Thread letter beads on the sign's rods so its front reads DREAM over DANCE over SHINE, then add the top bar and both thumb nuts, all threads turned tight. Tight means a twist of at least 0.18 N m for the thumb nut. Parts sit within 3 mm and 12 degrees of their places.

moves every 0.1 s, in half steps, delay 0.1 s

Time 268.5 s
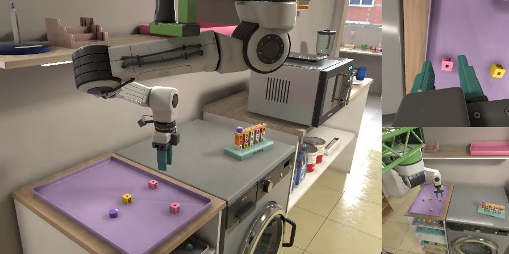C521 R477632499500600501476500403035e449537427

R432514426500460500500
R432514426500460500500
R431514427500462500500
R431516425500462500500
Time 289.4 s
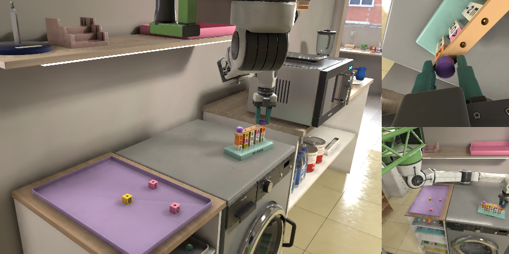C521 R583626606500600501400500498033e537553538

R500500500500414500500
R500500500500394500500
R500500500500390500500
R500498500500390500500
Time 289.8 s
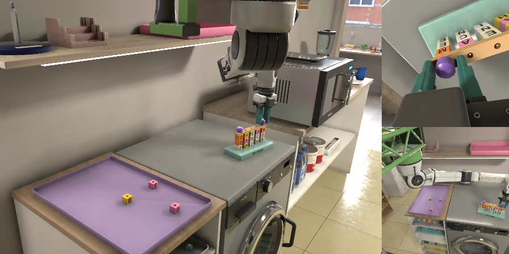C521 R582626606500600501425500434033e537553538

R500498500500390500500
R500500500502390499500
R500500500502390499500e498500501
R499498498500388500500
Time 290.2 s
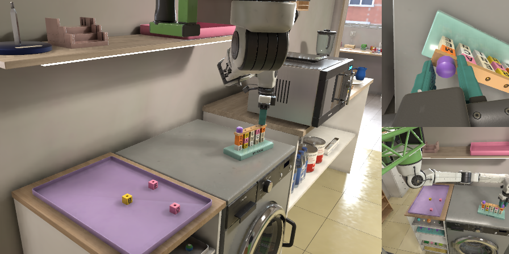C521 R582626606500600501495501400033e537554537

R500498500500388500500
R502500499500390500500
R502500499500390500500
R500498500502390499500
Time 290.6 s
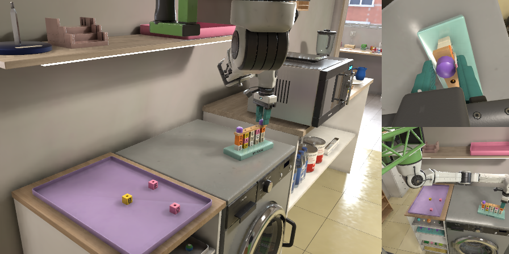C521 R583626606499600501569501427033e538555537

R498498501502390499500e496500500
R500498500500390500500
R500498500500390500500
R502498499502390499500
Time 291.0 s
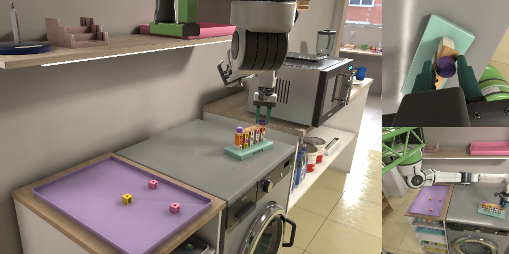C521 R583626606499600501600501499033e538555537

R499498498502388499500
R499498498501388497500
R500500500499390498500e502500499
R500500500500390500500
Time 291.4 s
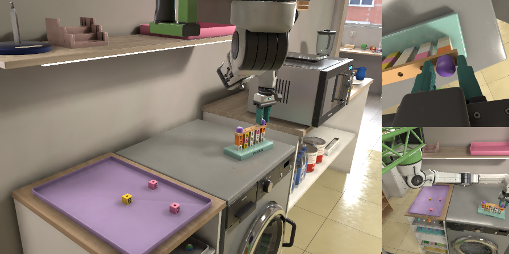C521 R582626605500600501570500572033e537557536

R500498500500390500500
R500500500502390499500
R500498500502390499500
R502498499500390500500e502500499
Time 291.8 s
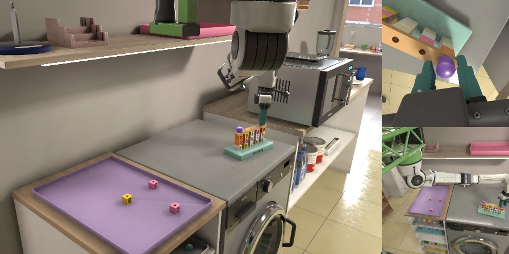C521 R583626606500600501497499600033e538558536

R500500500500396500500
R500500500500434500500
R501500497500474500500
hold
